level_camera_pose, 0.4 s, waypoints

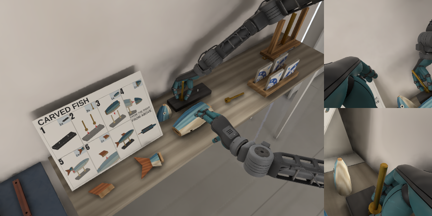R 94 876 854, -13 91 -40, -96 -1 28, 25, tips 15 25 125, 24 64 125, 7 65 125, -10 40 66. L 170 735 565, -43 71 56, 42 71 -57, 96, tips 15 12 123, 21 -106 124, 4 -106 125, -13 -107 122. Base. Camera 1716, 0 75 66, 100 0 0
R524719463487591460404499528025t500500500i500500500m500500500r500500500 L542684391457571556542571443096t500500500i500500500m500500500r500500500 B500500500

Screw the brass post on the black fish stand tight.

R524719463487591460404499528002t502522494i499492497m499492497r500500497 L543684391
